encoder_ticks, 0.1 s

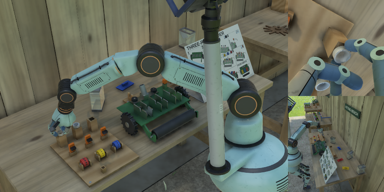R joints -48 54 58 -20 48 58, 500 510 68, 29 9 -95, 96 -2 29, 34, tips 0 29 102, 22 11 148, -20 11 147. Torso joints 264. Base. Camera -697 1004 1054, 66 -52 -55, -64 -77 -4
1507,2661,2705,1822,2599,2710,34,0,29,102,22,11,148,-20,11,147,264,0,0,2048

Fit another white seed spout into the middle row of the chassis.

1504,2636,2697,1831,2630,2699,19,0,28,103,10,12,143,-11,8,144,264,0,0,2048
